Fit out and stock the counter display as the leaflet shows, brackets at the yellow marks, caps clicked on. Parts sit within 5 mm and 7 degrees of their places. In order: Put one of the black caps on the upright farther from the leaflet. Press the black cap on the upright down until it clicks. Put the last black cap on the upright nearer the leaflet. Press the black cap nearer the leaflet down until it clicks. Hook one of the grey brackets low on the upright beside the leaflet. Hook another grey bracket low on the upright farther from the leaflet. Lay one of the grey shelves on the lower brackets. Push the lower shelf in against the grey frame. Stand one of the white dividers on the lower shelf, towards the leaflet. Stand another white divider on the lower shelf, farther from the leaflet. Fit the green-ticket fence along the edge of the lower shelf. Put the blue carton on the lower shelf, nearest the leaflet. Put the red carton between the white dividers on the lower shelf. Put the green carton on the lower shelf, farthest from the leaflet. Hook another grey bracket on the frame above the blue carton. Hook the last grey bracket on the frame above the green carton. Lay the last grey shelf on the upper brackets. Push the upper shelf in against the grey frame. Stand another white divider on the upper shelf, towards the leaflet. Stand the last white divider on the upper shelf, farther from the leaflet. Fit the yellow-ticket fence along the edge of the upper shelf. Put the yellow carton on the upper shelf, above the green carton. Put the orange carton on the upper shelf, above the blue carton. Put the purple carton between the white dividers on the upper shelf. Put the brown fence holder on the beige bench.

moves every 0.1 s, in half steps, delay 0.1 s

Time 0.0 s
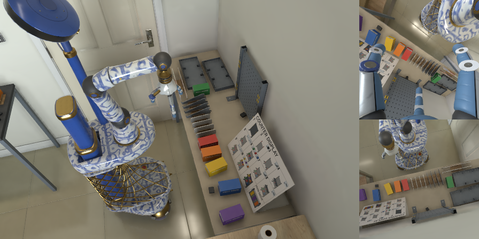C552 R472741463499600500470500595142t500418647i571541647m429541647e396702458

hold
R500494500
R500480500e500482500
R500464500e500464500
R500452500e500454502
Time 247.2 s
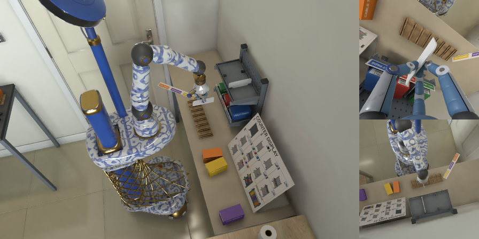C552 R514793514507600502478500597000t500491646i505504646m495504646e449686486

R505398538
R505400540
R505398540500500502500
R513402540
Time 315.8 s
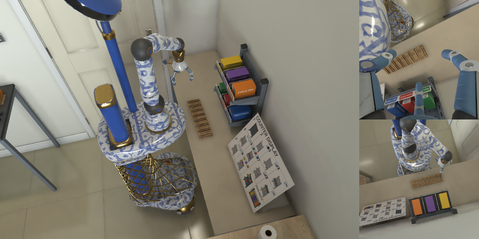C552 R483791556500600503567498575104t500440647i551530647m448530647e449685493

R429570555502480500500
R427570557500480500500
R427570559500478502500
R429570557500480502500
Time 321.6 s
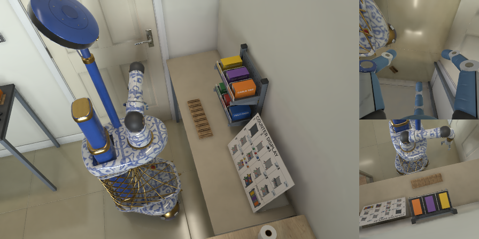C552 R395907592500600500516500599104t500440647i551530647m448530647e418772561

R500540498e500540500
R500538498e500538500
R500538500e500538500
R500536500e500536500
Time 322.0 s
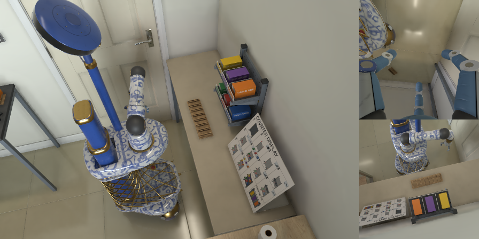C552 R395915592500600500516500599104t500440647i551530647m448530647e418780561

R500536500e500536500
R500534500e500536498
R500540500e500540498
R500546500e500546500
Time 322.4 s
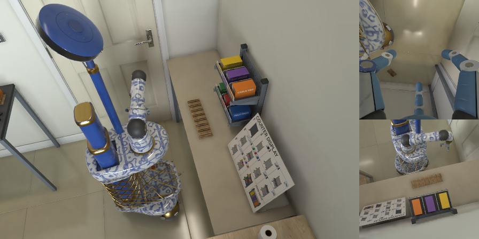C552 R395923592500600500516500599104t500440647i551530647m448530647e418788561

R500544500e500544500
R500542500e500542500
R500540500e500540500
R500540500e500540500
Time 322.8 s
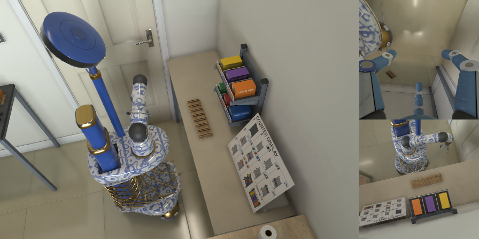C552 R395932592500600500516500599104t500440647i551530647m448530647e418797561

R500540500e500540500
R500540500e500540500
R500536500e500536500
R500536498e500536500
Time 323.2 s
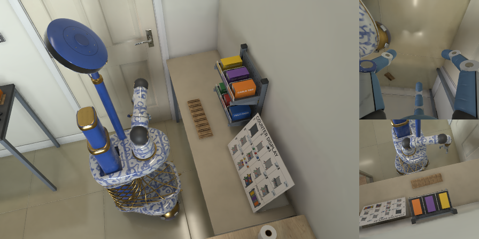C552 R395940592500600500516500599104t500440647i551530647m448530647e418806561

R500534498e500534498
R500542500e500542500
R500538500e500540500
R500540500e500540500
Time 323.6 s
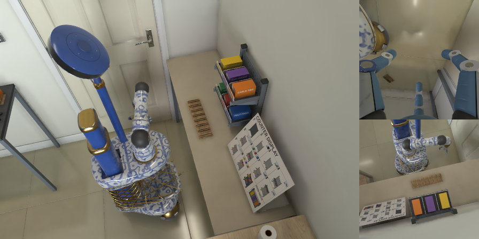C552 R394949592500600500516500599104t500440647i551530647m448530647e418814561

R500540500e500542500
R500542500e500544500
R500544500e500544500
R500542500e500542500
